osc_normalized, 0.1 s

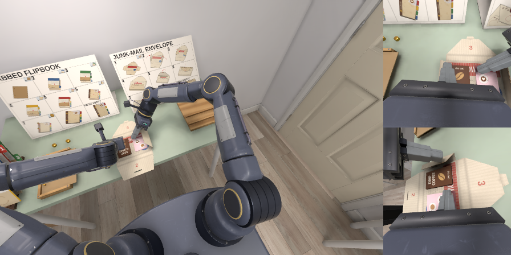R 531 64 22, -27 65 -71, 94 1 -35, 0. L 522 160 48, 70 9 -71, 0 -99 -12, 0. Base. Camera 39 -28 701, 52 -22 -82, -39 -92 0

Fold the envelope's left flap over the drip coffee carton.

[0.000, 0.000, 0.000, 0.000, 0.000, 0.000, 1.00, 0.002, -0.008, -0.030, 0.000, 0.000, 0.000, 1.00, 0.000, 0.000, 0.000]
